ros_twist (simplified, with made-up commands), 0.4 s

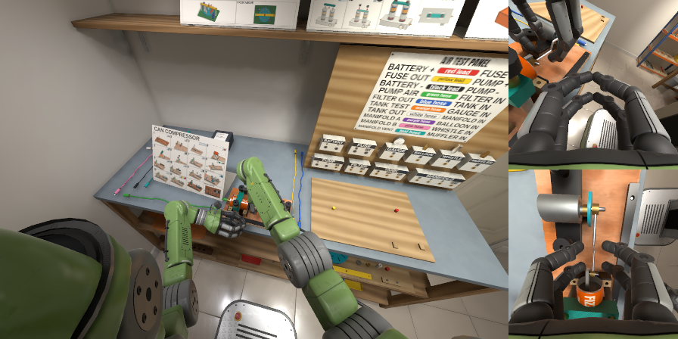R 511 83 72, 5 -16 -99, -100 -3 -4, 25, tips 18 -20 146, 18 20 146, -18 21 146, -18 -21 146. L 398 140 78, 14 -91 -38, -92 -26 30, 0, tips 18 5 146, 18 -8 146, -18 -7 146, -18 6 146. Base. Camera 110 20 768, 65 15 -74, 23 -97 0

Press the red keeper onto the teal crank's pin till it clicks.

right_twist: {linear: {x: 0.026, y: -0.109, z: 0.101}, angular: {x: 0.00, y: -0.10, z: -0.35}}
right_gripper: {position: 0.025}
right_thumb: {thumb_x: 0.000, thumb_y: 0.000, thumb_z: 0.000}
right_index: {index_x: 0.000, index_y: 0.000, index_z: 0.000}
right_middle: {middle_x: 0.000, middle_y: 0.000, middle_z: 0.000}
right_ring: {ring_x: 0.000, ring_y: 0.000, ring_z: 0.000}
left_twist: {linear: {x: 0.000, y: 0.001, z: 0.000}, angular: {x: 0.00, y: 0.00, z: 0.00}}
left_gripper: {position: 0.000}
left_thumb: {thumb_x: 0.000, thumb_y: 0.000, thumb_z: 0.000}
left_index: {index_x: 0.000, index_y: 0.000, index_z: 0.000}
left_middle: {middle_x: 0.000, middle_y: 0.000, middle_z: 0.000}
left_ring: {ring_x: 0.000, ring_y: 0.000, ring_z: 0.000}
cmd_vel: {linear: {x: 0.000, y: 0.000}, angular: {z: 0.000}}
